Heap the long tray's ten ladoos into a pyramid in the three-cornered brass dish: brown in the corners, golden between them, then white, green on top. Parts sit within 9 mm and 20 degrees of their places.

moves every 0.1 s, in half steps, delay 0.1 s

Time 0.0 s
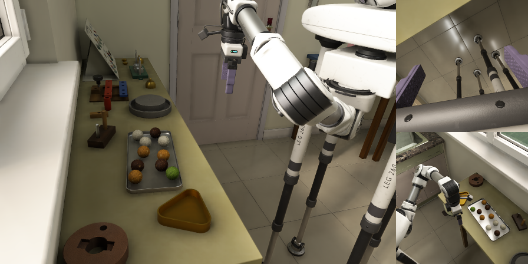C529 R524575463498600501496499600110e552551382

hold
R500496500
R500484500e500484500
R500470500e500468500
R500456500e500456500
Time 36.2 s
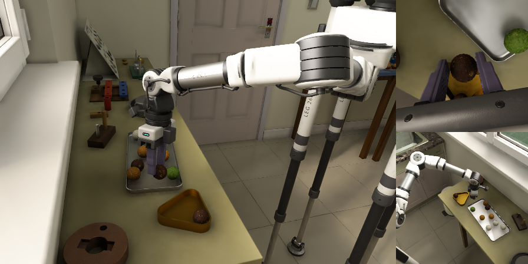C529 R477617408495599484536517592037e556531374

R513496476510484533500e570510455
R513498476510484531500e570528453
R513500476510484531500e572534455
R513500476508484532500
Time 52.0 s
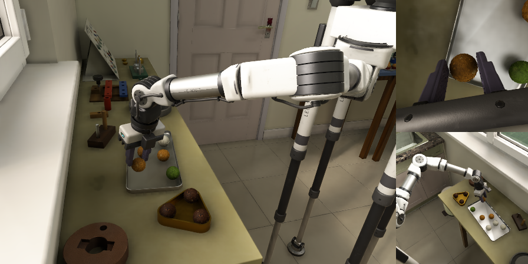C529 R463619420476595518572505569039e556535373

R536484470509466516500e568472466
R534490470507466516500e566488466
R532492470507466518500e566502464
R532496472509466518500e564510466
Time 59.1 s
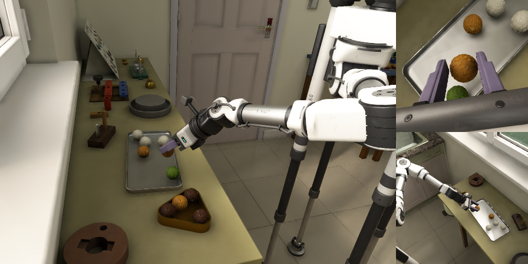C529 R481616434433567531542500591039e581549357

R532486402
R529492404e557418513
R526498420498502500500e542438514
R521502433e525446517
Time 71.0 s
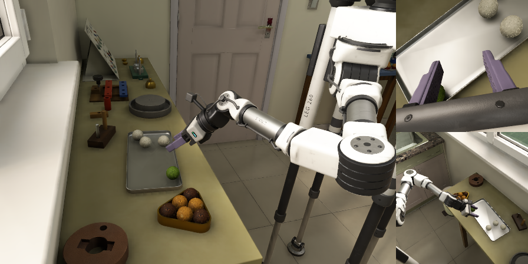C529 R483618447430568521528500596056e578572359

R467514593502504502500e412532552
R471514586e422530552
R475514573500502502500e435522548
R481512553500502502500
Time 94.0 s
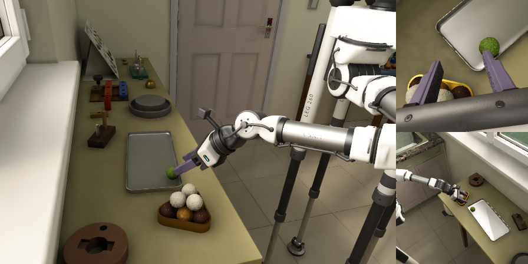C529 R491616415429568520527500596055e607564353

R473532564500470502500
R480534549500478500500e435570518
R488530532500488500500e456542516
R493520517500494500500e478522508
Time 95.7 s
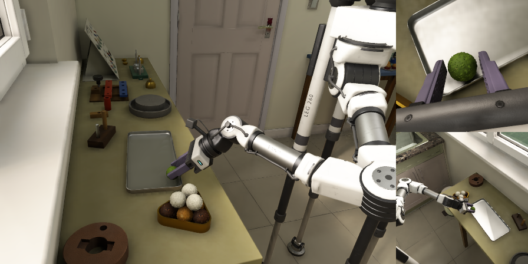C529 R486631427427568507510500600045e593587358

hold
R500500500500500500497
hold
R500500500500500500497
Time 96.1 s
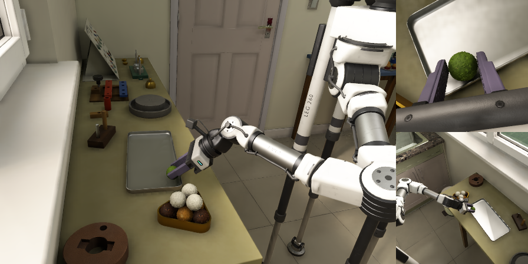C529 R486631427427568507510500600039e593587359

hold
R500496500
R500484498500500500496
R501466494500500500508e498470491
R506442481500496500500
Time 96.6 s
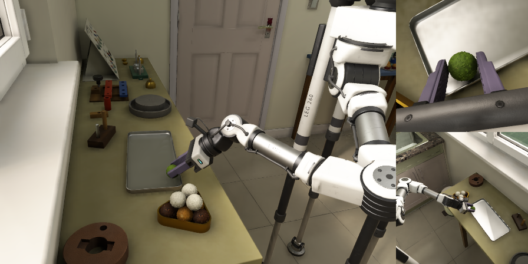C529 R486629426427568507510500600039e593586358

R511422463500490500500
R520420441500484500500
R528426422500482500500e556444485
R531442406500480500500
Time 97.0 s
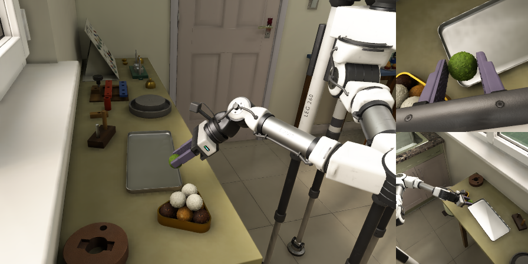C529 R490612415426568500500500600039e601574354

R534460401500480500500
R533480405500482500500
R529494414500484500500
R521506437e548490505
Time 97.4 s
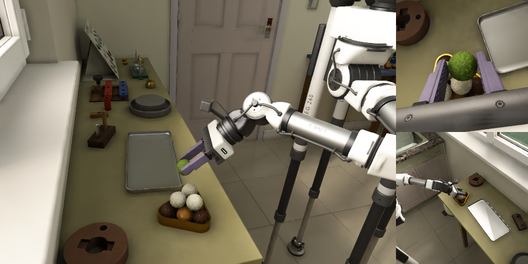C529 R496607397427568492488500599039e613570354

R512512460498494498500
R506510481
R503504495500500500500
hold
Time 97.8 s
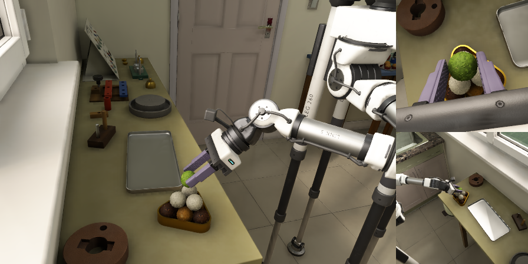C529 R498609390428569488484500599039e620568354

hold
R496506501
R494516501
R496524501
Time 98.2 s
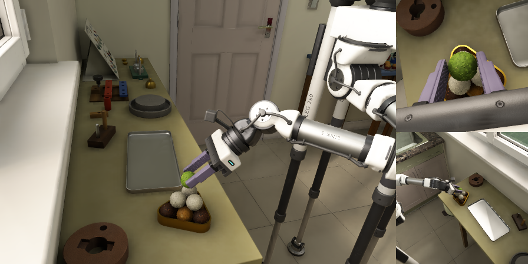C529 R497609390428568489485500599039e621569354

R498526500
R500520500
R500514500500500500510
R500508500500500500505
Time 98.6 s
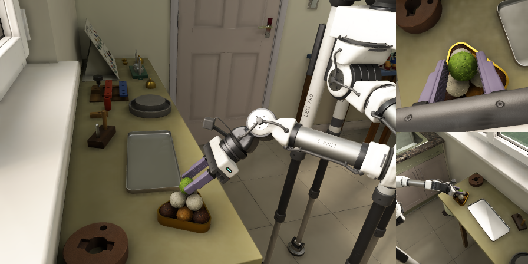C529 R497614390428568489485500599039e620573355

hold
hold
hold
hold
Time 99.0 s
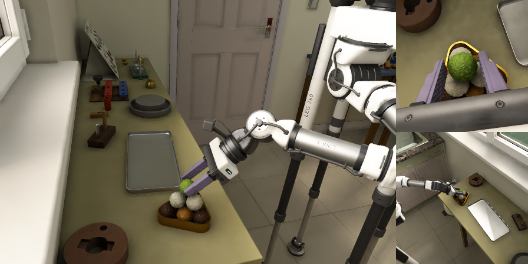C529 R497615390428568489485500599044e620573355

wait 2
R500488500500500500507
R500474500500500500520
R500452500
R500436500500500500536e495454495
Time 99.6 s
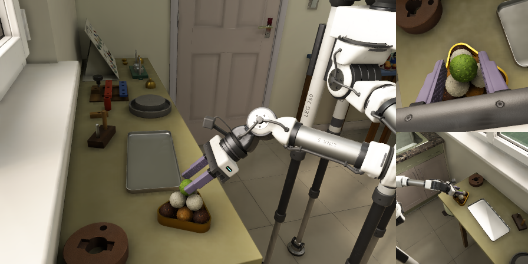C529 R497611390428568489485500599057e620570354

R500430500e497450495
R500436500e496454497
R500452500
R500470500
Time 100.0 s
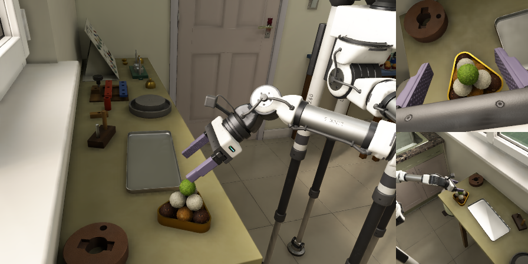C529 R497598390428568489485500599086e620561354

R500484500
hold
hold
hold
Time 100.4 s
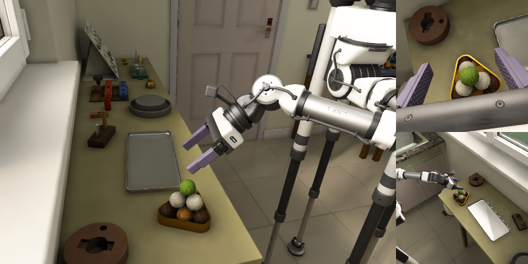C529 R497595390428568489485500599086e620560354

hold
hold
hold
hold
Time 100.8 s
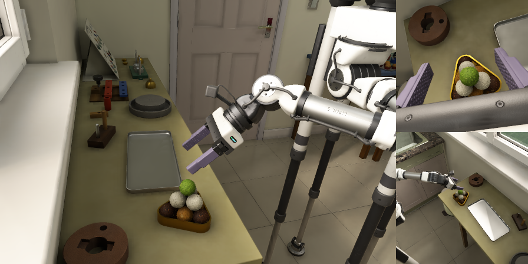C529 R497595390428568489485500599086e620560354

hold
hold
hold
hold
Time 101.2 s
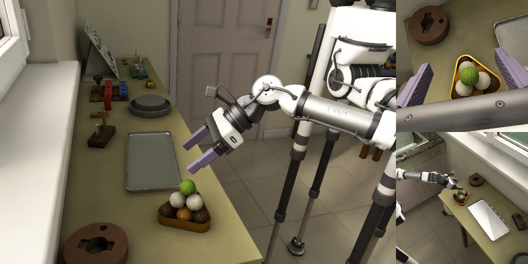C529 R497595390428568489485500599086e620560354

done
